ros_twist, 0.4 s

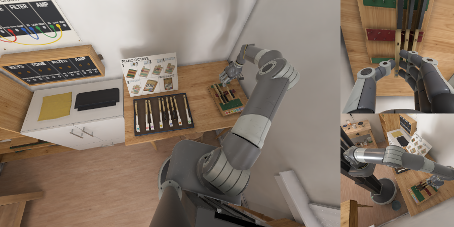R 772 -89 112, 0 9 -100, -51 86 8, 7, tips 0 -16 176, 30 13 178, 0 14 178, -30 14 178. Base. Camera 1 171 918, 42 11 -90, 25 -97 0

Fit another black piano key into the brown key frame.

twist: {linear: {x: 0.010, y: -0.020, z: -0.025}, angular: {x: -0.01, y: 0.01, z: 0.00}}
gripper: {position: 0.000}
thumb: {thumb_x: 0.000, thumb_y: 0.000, thumb_z: 0.000}
index: {index_x: 0.000, index_y: 0.000, index_z: 0.000}
middle: {middle_x: 0.000, middle_y: 0.000, middle_z: 0.000}
ring: {ring_x: 0.000, ring_y: 0.000, ring_z: 0.000}
cmd_vel: {linear: {x: 0.000, y: 0.000}, angular: {z: 0.000}}
